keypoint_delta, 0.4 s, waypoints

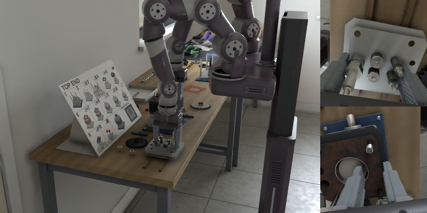R 66 548 1528, 1 100 0, 94 -1 -34, 32. L 30 647 1287, 1 100 0, -94 1 34, 77. Base. Camera 694, 0 36 93, 100 0 0

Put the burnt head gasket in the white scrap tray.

R500511501500501499500501499 L500499500510500497491499504 B500500500
